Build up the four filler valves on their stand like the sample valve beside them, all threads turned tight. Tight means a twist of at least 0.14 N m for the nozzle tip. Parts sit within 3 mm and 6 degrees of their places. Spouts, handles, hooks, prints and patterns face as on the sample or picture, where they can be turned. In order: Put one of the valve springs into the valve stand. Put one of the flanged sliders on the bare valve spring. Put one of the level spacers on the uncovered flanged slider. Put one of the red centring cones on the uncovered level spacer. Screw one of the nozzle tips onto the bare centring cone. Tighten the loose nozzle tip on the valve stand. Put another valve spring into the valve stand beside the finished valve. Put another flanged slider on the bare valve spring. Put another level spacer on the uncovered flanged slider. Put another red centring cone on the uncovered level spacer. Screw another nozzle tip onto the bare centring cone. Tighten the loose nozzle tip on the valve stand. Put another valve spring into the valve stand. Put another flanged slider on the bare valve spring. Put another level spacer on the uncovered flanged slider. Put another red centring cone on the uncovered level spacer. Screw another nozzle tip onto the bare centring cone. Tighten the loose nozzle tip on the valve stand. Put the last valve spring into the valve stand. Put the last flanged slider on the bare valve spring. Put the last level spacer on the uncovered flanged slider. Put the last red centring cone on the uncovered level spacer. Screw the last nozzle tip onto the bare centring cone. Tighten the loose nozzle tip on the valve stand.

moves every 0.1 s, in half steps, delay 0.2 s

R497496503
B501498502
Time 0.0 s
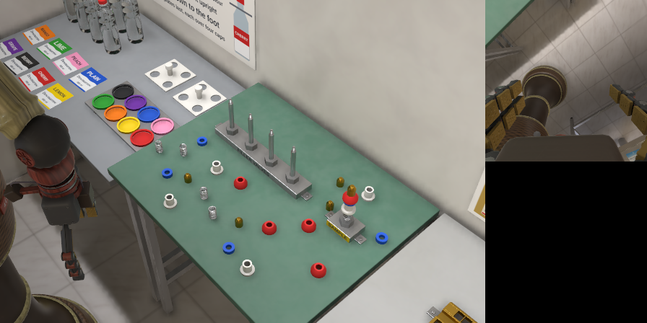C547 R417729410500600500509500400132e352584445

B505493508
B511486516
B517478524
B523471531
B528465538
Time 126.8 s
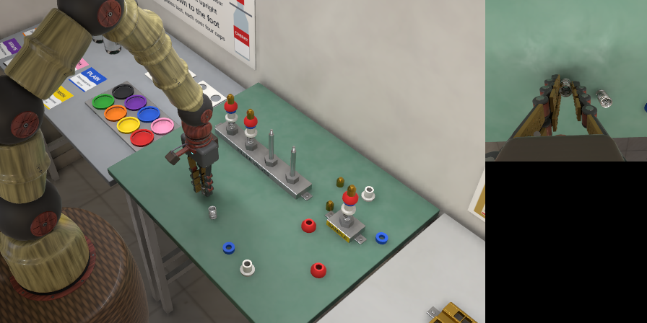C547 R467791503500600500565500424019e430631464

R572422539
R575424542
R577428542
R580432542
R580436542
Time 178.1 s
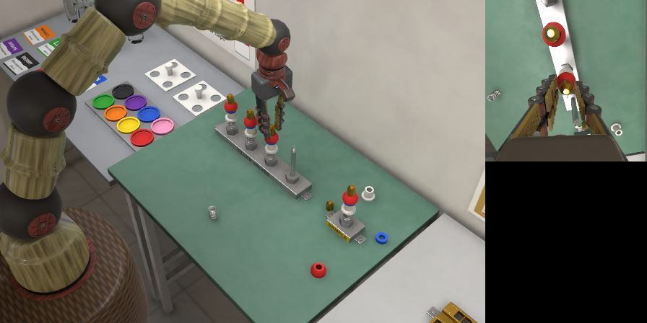C547 R511764528500600500575500566028e445636470

R499496499500384500500
R500498497500386500472
R499498496500386500500
R499496496500392500500
R499496499501430499500
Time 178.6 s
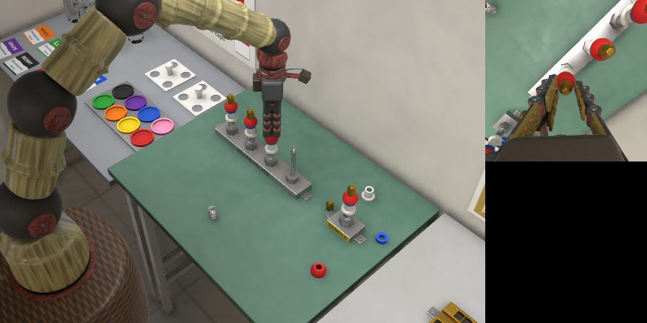C547 R511765528500600500481500598028e445637470

R499496499
R499498496500496500500
hold
hold
hold
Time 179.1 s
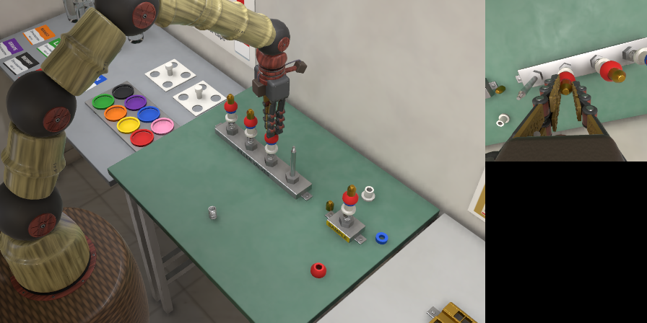C547 R511765528500600500452500588019e445636470

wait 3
R499496496
hold
hold
R499496496500546500500
R499496496500592500500
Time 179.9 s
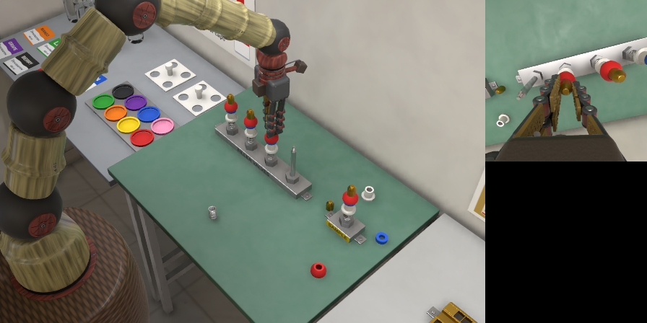C547 R511765528500600500452500588019e445636470

R499496496500614500500
R499496496501616501500
R499496496501618501500
R499496496500618500500
R497496494500616500500
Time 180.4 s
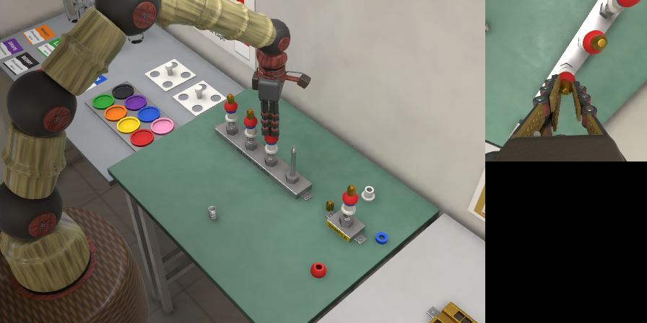C547 R511765528500600500543500590019e445636470

R497496494500616500500
R497496494501616501500
R497496494503616500500
R497496494500616500500
R497496494500618500500
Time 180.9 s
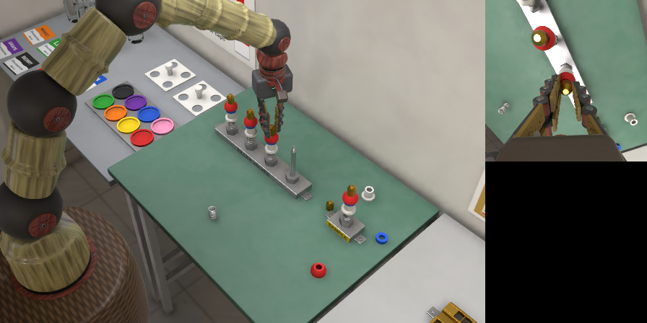C547 R511765528500600500600500509019e444636470

R496496496500618500500
R496496496501616501500
R496496496501616501500
R496496496501616501500
R496496496501616501500
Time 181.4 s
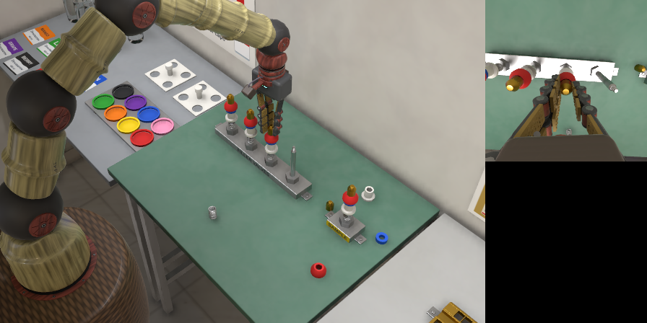C547 R511765528500600500566500425019e444636470

R496496496501618501500
R497496497501618501500
R497496497503616500500
R497496497503616500500
R497496497503616500500
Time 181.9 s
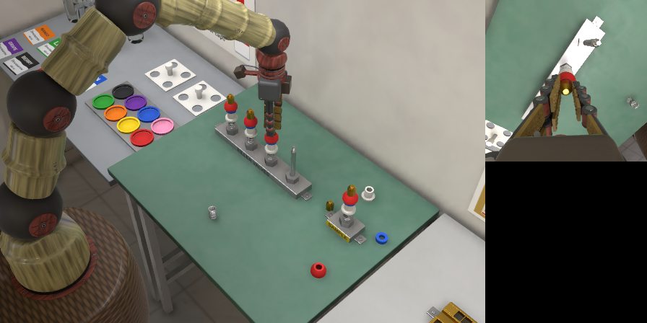C547 R511765528500600499458500409019e444636470

R497496497501616501500
R497496497501618501500
R497496497500618500500
R497496497500616500500
R497496497501616499500
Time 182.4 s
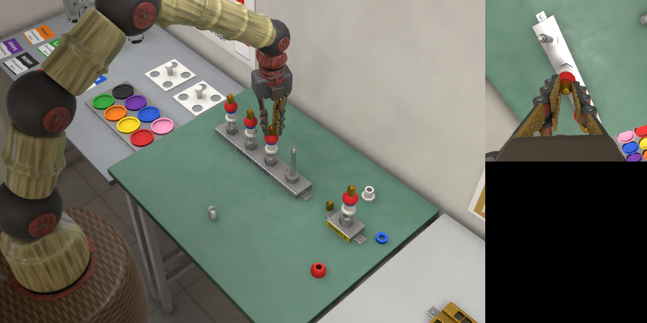C547 R511765528500600500402500480019e445636470

R499496496501610499510
R499496496500570500509
R499496496500528500500
hold
hold
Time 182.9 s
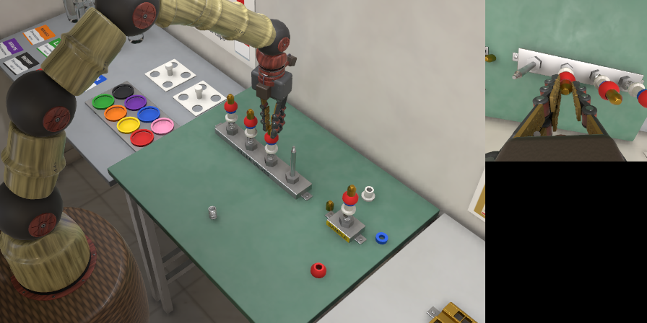C547 R511765528500600500419500559019e445636470

hold
R499496499500492500500
R499498499500454500500
R500498497500412500500
R500496497500390500500
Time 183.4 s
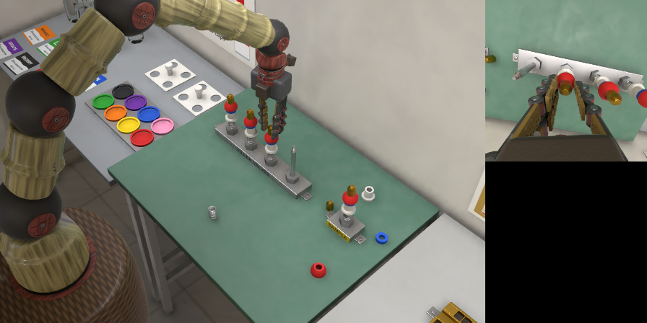C547 R511765528500600500416500555028e444636470

R500496497500386500500
R499496496500384500500
R499496496500384500500
R500496497500386500500
R500496497500386500500
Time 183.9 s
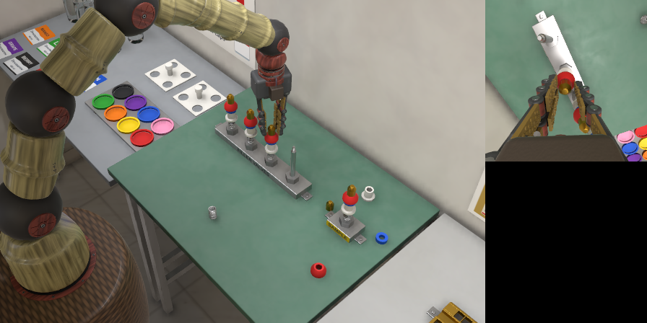C547 R511765528500600500413500450028e444636470

R500496497500386500500
R499496496500384500472
R500498494500384500500
R501498496500392500500
R500496497500432500500
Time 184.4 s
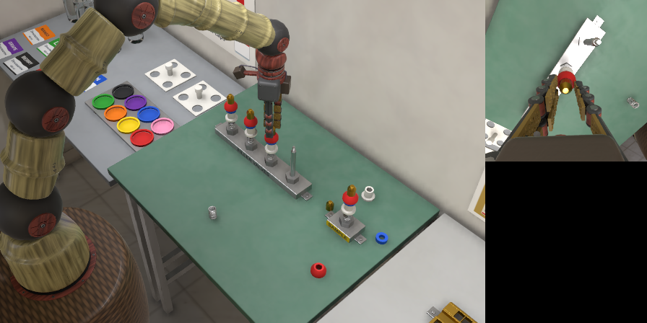C547 R511765528500600500489500401028e444636470

R500496497500474500500
R499496496
hold
hold
hold
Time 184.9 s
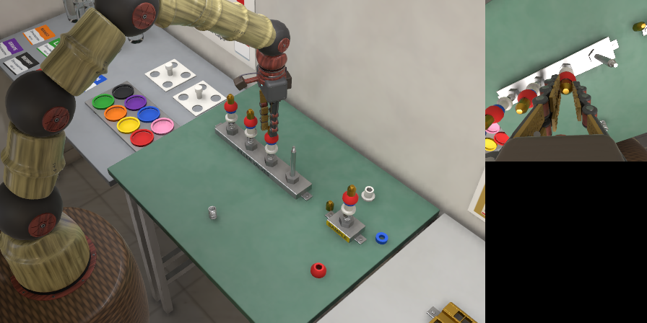C547 R511765528500600500529500404019e445636470

R499494496500546500500
R499492496500592500500
R499492496500614500500
R499490496500616500500
R499488496500618500500
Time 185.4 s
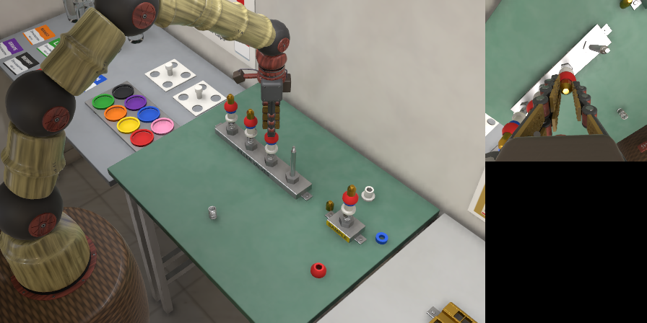C547 R511765528500600500478500402019e444636470

R499488496500618500500
R499488496501616501500
R499488496503616500500
R497488497501618499500
R497490497500618500500
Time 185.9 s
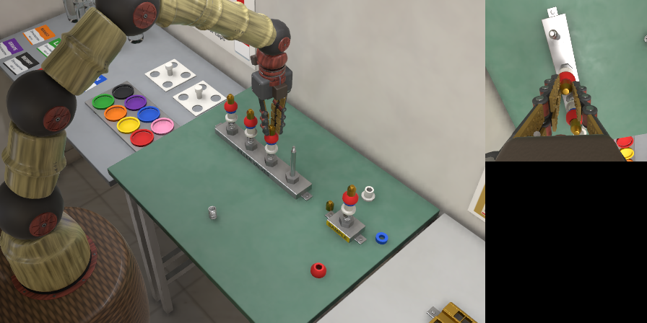C547 R511765528499600500405500469020e444636470

R499490496500618503500
R499490496500612500500
R499492496500572497500
R497492497500530500500
hold
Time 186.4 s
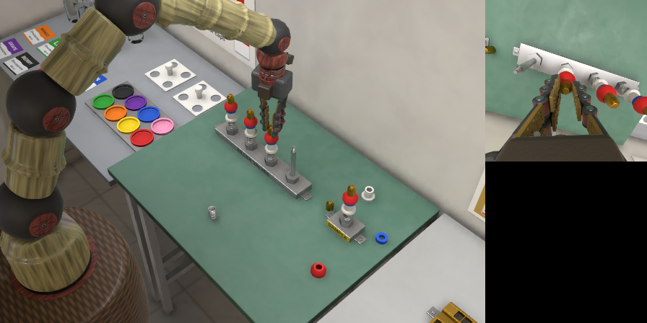C547 R511764528500600500416500554020e444636470

hold
R499492496500502500510
hold
hold
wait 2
R500496497
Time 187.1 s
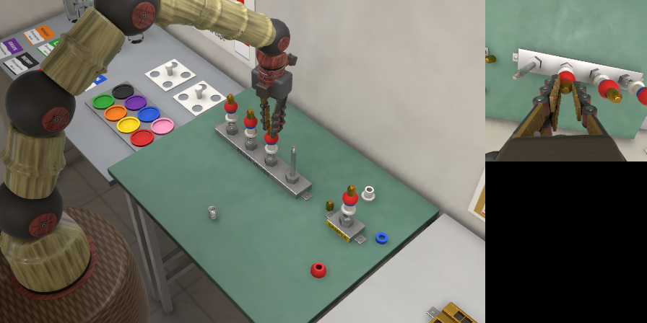C547 R511764528500600500419500559022e444636470

R501498499500500500508
R501486499500496500500
R499474496500490500500
R490466487500476500500
R479470476500460500500
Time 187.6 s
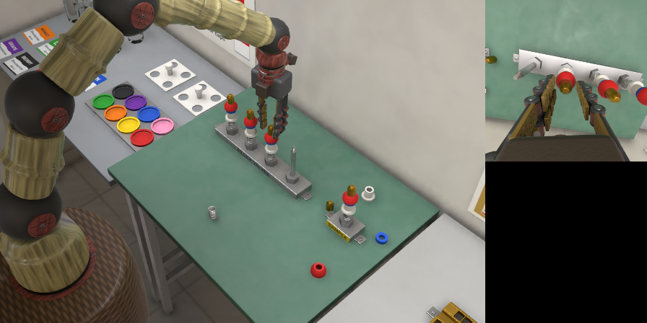C547 R511762528500600500418500558037e443635469

R464482457500440500500
R451498444500420500500
R445512436500406500500
R445518436499396501500
R447524437499390501500
